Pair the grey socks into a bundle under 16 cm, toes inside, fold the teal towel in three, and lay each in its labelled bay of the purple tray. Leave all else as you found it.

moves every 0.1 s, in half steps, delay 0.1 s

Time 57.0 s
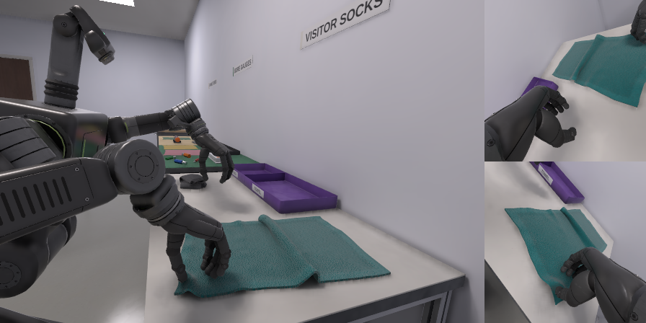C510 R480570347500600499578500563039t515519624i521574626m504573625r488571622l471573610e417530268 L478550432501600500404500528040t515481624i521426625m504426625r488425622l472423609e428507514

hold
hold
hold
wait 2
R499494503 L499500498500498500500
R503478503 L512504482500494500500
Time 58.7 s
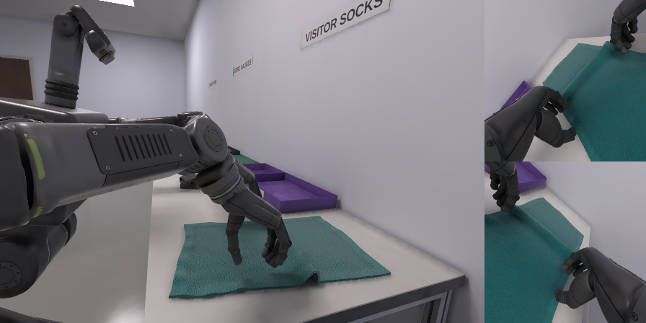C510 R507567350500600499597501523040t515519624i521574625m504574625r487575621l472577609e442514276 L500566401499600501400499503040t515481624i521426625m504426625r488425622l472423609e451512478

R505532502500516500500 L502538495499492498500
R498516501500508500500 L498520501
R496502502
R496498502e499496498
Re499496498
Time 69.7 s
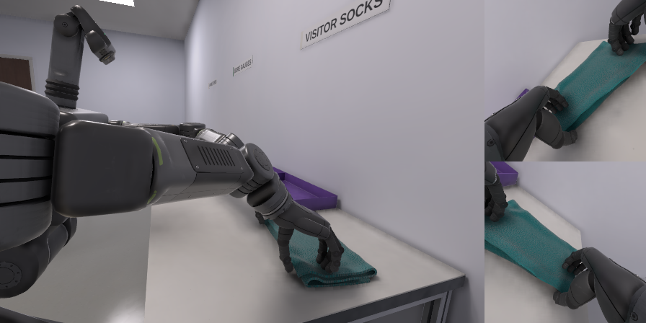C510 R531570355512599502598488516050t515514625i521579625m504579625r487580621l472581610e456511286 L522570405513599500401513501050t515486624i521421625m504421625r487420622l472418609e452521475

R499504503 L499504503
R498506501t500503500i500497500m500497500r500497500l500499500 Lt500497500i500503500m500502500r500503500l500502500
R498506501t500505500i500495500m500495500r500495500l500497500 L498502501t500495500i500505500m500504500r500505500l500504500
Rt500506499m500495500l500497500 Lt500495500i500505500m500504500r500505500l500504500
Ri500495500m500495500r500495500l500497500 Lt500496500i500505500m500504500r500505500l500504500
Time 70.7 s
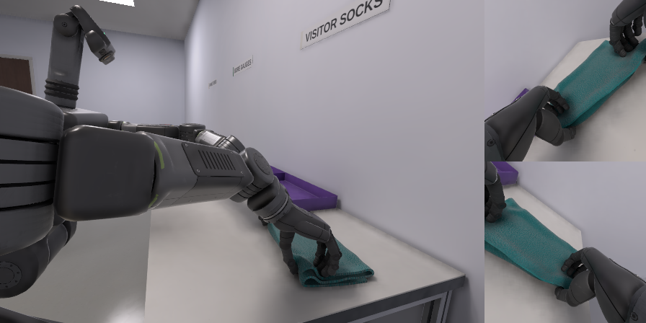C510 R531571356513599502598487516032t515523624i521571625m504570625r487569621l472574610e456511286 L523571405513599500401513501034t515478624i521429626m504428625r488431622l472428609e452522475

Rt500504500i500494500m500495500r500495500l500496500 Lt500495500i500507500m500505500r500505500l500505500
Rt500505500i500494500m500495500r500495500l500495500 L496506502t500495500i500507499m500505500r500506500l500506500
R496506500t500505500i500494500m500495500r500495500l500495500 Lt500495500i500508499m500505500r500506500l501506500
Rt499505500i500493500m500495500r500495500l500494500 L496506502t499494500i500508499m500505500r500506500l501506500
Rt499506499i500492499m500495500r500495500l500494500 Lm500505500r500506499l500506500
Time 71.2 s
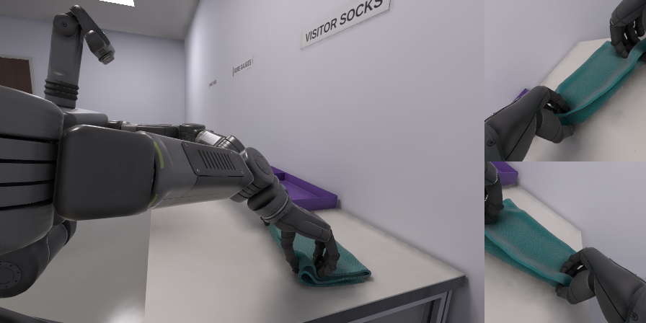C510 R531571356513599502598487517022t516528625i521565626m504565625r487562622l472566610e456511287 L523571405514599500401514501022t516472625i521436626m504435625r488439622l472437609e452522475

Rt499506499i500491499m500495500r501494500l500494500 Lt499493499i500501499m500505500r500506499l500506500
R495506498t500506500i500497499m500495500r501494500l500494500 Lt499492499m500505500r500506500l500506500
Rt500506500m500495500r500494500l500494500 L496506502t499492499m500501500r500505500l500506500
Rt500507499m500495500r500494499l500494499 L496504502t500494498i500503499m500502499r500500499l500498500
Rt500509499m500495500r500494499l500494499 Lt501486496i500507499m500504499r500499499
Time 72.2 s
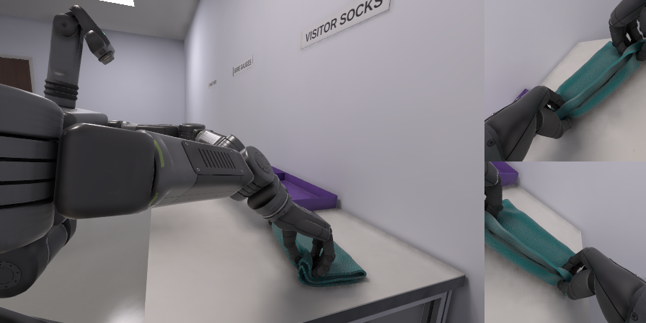C510 R531571356513599502598487517006t516537624i521559625m504558625r487553622l473555609e456511287 L523570405513599500401513501008t517461623i521439625m503438626r487444622l472442610e452522474

Rm500494498
Li499511496
Lt500484493
R497502499 L497502503
R499480498500500500500 L497480503500498500500
R500452500500500496500 L500454504501498497500t500484494
R501424502500500494500 L502424504500498496500
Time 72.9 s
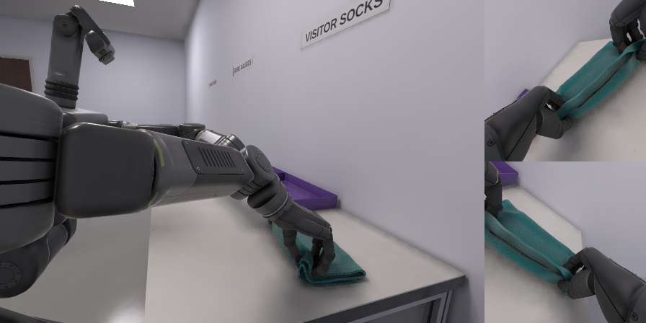C510 R532568356513599502598487517006t516538624i521559626m504559625r487553622l473554609e456511286 L523568405513599500401513501007t517461623i521439625m504439625r487444622l472443610e452520475

R500404506501500493500i500488496 L500406506500500494500e496452502
R501398513502498495500 L500398515500500494500e494446507
R501398523500498494500r500499500 L501398523500498494500e491448510
R500402537500500494500 L500402537500498494500e487454521
R499408548501500493500 L499408548500498494500
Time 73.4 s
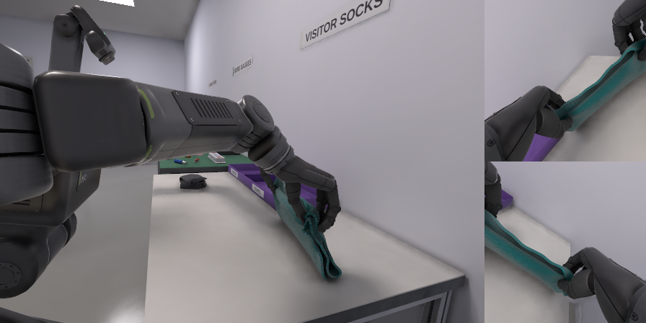C510 R532544359519598503597481517005t516539624i522559626m504559626r487553622l473554609e456503288 L524544408519598500402519500007t517461623i521439625m504439626r487444622l472443610e450507478

R494418559 L493420561501500493500
R490430565500498496500 L491432567501500493500
R492446562500498494500e521462539 L492448562500498494500
R494460552501500493500 L494460552500498496500
R495480528 L495480528
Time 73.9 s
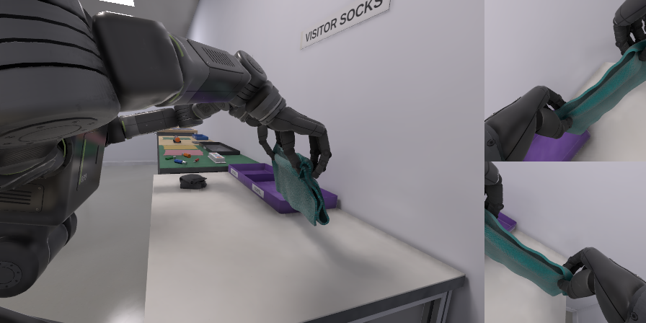C510 R531526375524597504595476518005t516539624i522559626m504559626r487553622l473554609e461493298 L523526425524597500403524499007t517460623i521439625m504439626r487444622l472443610e444501489

L496490510r500501500
hold
R498498501 L498498501
hold
L497498503499500498500
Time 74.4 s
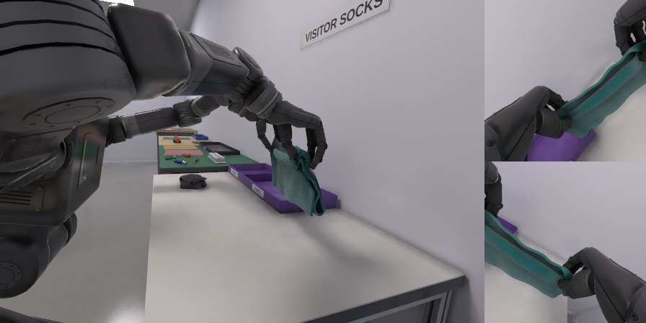C510 R531525376524597504595475517005t516539624i522559626m504559626r487553622l473554609e462493298 L523525426524597501403524499007t517460623i521439625m504439626r487445622l472443610e444501490

hold
L498498501
R496496502
hold
hold
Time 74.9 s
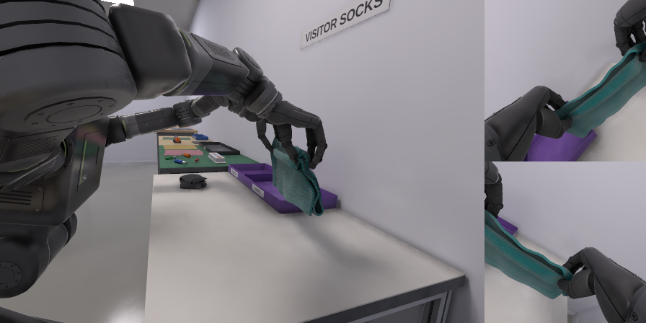C510 R531525376524597504595475517005t516539624i522559626m504559626r487553622l473554609e462493298 L523525426525597501403525499007t517460623i521439625m504439626r487445622l472443610e444501490

hold
hold
R498498501
hold
hold
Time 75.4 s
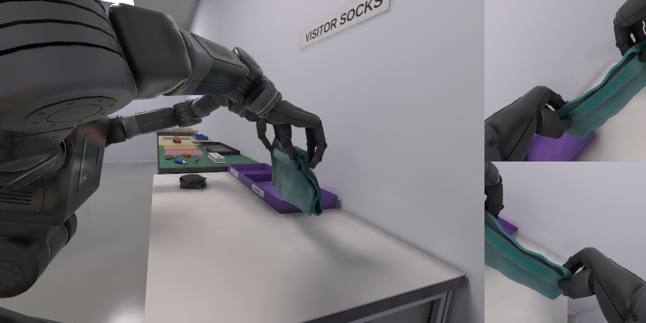C510 R531525376524597504595475518005t516539624i522559626m504559626r487553622l473554609e462493298 L523525426525597500403525499007t517460623i521439625m504439626r487445622l472443610e444501490

hold
hold
hold
hold
R505498528500498496500 L501498528501498497500e493498514
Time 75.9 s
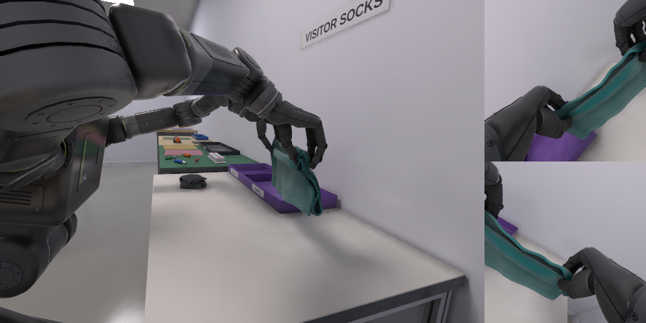C510 R531525376524597504595475517005t516539624i522559626m504559626r487553622l473554609e462493298 L523525426525597500403525499007t517460623i521439625m504439626r487445622l472443610e444501490

R513496557500496496500 L506498556500496496500e484502533
R520498583500494494500 L513498581500494494500e476510547
R523498595501494493500 L514500594500494494500e473514550
R526498602501496493500 L516498600500496494500e470514552
R528496603502496495500m501493497 L517498601500496496500
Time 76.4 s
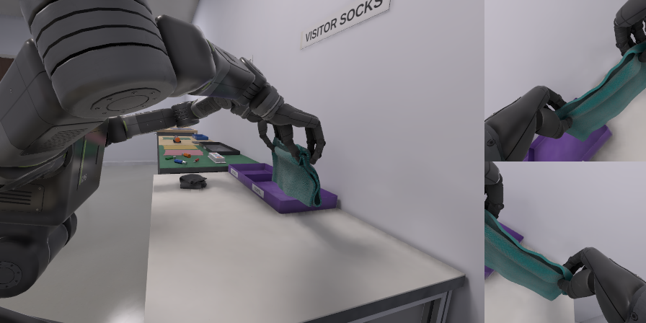C510 R537525394528596506593471521005t516539624i522560626m504559626r487553622l473554609e471489315 L526525443529596502404529495007t516460623i521439625m504439626r487445622l472443610e437503502

R528496603502494495500 L517496601502496495500
R527498606503494492500 L516496604501494493500
R527498606503496492500 L516496604500494494500
R527496604501496493500 L516498604500494494500e471512534
R529496605501494493500 L518498603501496493500e470512532
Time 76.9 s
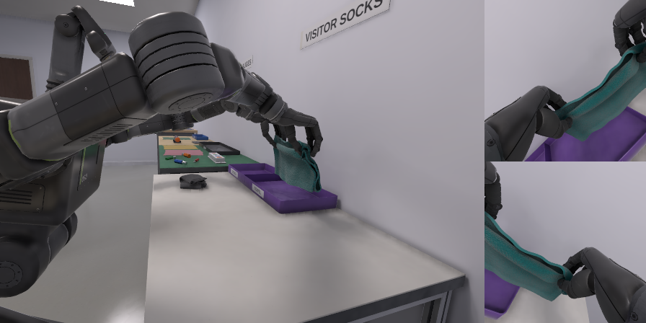C510 R545525422532594509591466524005t517539624i522560626m505559626r487553622l473554609e478489339 L531525470533594503406533491007t516460623i521439625m504439626r487445622l472443610e429507513

R528498603501494493500 L519500601501496493500e476512525
R531506600501496493500 L522506597500494494500
R535512598503496492500 L525512596501494493500
R542530589503494492500 L532532586501496493500
R548546573503494492500 L539546572501496493500
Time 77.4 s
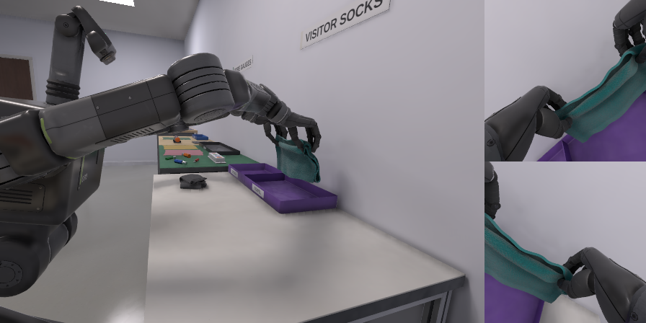C510 R553527449537592511588462528005t517540624i522560626m505559626r487552622l473554609e479495367 L538527496538592505409539488007t516460623i521439626m504439626r487444622l472443610e425512518

R549560549501496493500 L542560547502494495500
R541564526501496493500e498570553 L537562526502494495500
R519564503501496497500e507566517 L515562505499496498500e510526493
R494562492500498504500e510550493 L491560495499498503500
R475556487498500505500e512532482 L474554489500500506500
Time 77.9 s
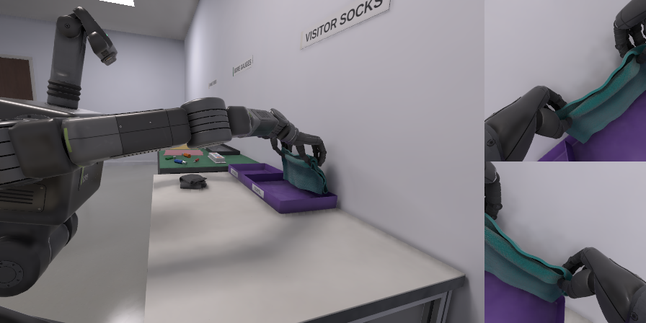C510 R562543459538591513586459531005t517540624i522560626m505559626r487552622l473554609e479510377 L546544506540591506410541484007t516460623i521439626m504439626r487444622l472443610e427519516

R468554485498500505500 L467554488499500509500
R463554483499500507500 L463552485499500507500
R460548482499500507500 L458548483499500507500
R455542482497500508500 L453542481499500509500
R453538481497500508500 L451536482499500509500
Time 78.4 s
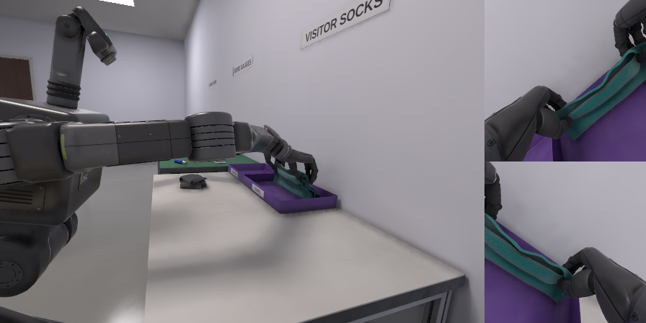C510 R552559455533594511588466532005t517540624i522560626m505559626r487552622l473554609e482514369 L535559502533594506407534484007t516460623i521439625m504439626r487444622l472443610e421525521

R450538480497500508500 L451536482499500507500
R450538480497500508500 L453536481497500508500e478508514
R458530483497500508500m500493497 L458532483498500510500
R468522485498500510500 L466522486499500509500t501485494
R479514491t499510495i499493497m500498498r500504500l499505501 L479512491t500492497i500506498m500503498r500497500l500496500
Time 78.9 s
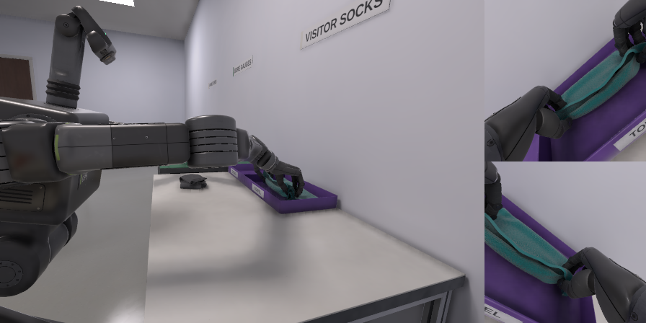C510 R542567451527596509590472533005t517539624i522560626m504559626r487552622l473554609e484515362 L525567498527596504405527484007t516461623i521439625m504439626r487444622l472443610e415527525

R491502495t498495499i499504499m500506499r500512500l499508501 Lt499506500i500497499m500495499r500491500l500492500
Rt498485500i499511499m500512500r500517500l500516500 Lt499515501i500490500m500490500r501490499l500489500
Rt498483501i499512500m500512501r501511499l500511500 Lt499516501i500490500m500491500r501491499l500491500
Rr500508500l501508499 Lt500512501i500492501r500491500l500491500
Rt500495500i500503500m500502500r500504500l500505500 Lt500505500i500497500
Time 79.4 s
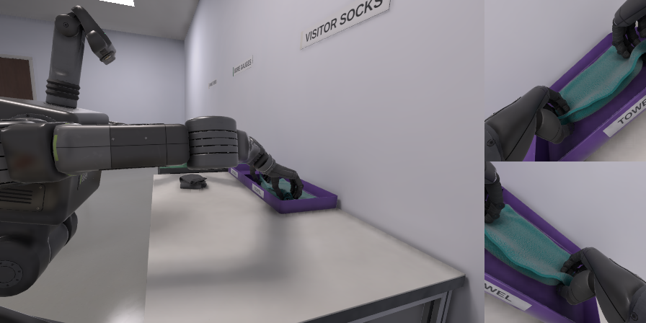C510 R540568451525597509591474533032t515524624i521571625m504571625r488568621l472569610e484516362 L523569498526597504405526484032t515476624i521430625m504429625r488433621l472431610e415527525

Rl500504500 Lt500501500i500499500
Rt500501500i500499500 Lt500499500i500501500r500499500
hold
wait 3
R500498494 L500496494
hold
